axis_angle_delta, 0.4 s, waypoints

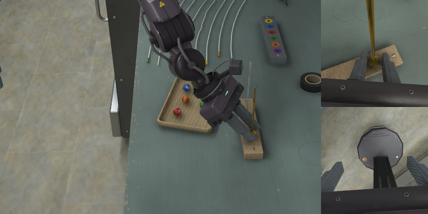R 305 42 310, 0 0 -100, 0 -100 0, 110. L 551 522 40, 66 25 -71, 27 -96 -8, 24. Camera 994 -236 817, -53 57 -63, 75 66 -4

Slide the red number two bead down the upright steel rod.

right position: 0.0 0.0 0.0; rotation: 0.72 -0.69 0.08 0.1
left position: -0.6 -0.3 0.5; rotation: 0.96 0.13 0.25 0.1; gripper: 3.4
